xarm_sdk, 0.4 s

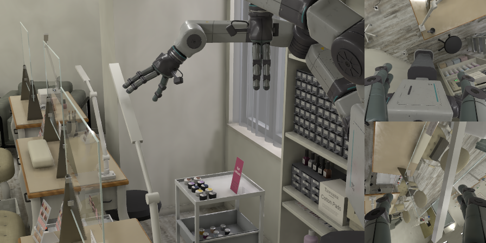R 683 -367 1445, 68 -1 -73, 46 78 41, 126, tips 0 -75 146, 12 74 147, -12 74 147. L 341 -20 1566, 0 0 -100, 0 -100 0, 126, tips 0 75 145, 12 -74 147, -12 -74 147. Camera 430 1316 1842, 7 -96 -28, -100 -7 -1
right.set_servo_cartesian([682.7, -367.1, 1444.9, 150.6, 32.6, 132.6])
right.set_gripper_position(850)
right.move_thumb(0.0, -74.9, 145.6)
right.move_index(11.5, 73.7, 146.7)
right.move_middle(-11.5, 73.7, 146.7)
left.set_servo_cartesian([341.1, -19.6, 1566.5, -180.0, 0.1, -0.1])
left.set_gripper_position(850)
left.move_thumb(0.0, 75.1, 145.4)
left.move_index(11.5, -74.1, 146.5)
left.move_middle(-11.5, -74.1, 146.5)

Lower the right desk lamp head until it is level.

right.set_servo_cartesian([697.1, -378.8, 1416.4, 149.5, 31.0, 132.1])
right.move_index(11.5, 73.6, 146.8)
right.move_middle(-11.5, 73.6, 146.8)
left.set_servo_cartesian([339.0, -20.1, 1567.1, -180.0, 0.1, -0.1])
